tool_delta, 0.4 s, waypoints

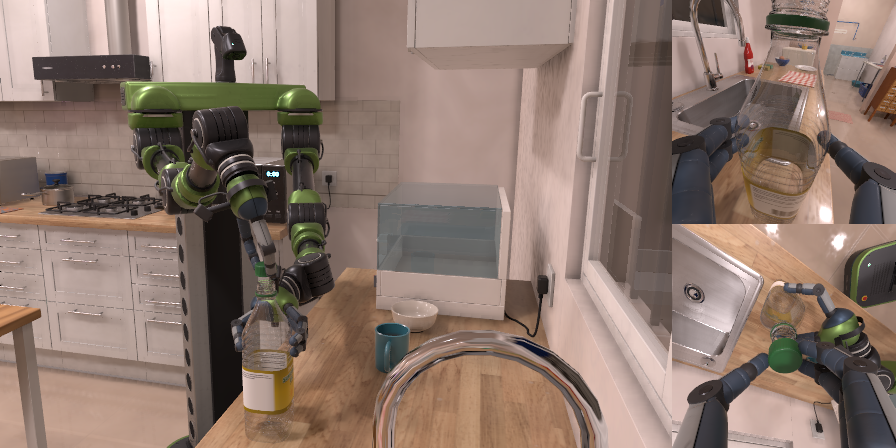R -115 254 873, 22 97 9, -37 0 93, 29, tips 0 -23 145, 12 24 147, -12 21 146. L -117 396 875, -1 26 -97, -100 0 1, 74, tips 0 45 145, 12 -45 146, -12 -46 146. Camera 558, 0 21 98, 100 0 0

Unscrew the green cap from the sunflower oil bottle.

R424517503501502498485t500508498i500492498m500496499 L500500500500500500509t500505500i500495500m500495500
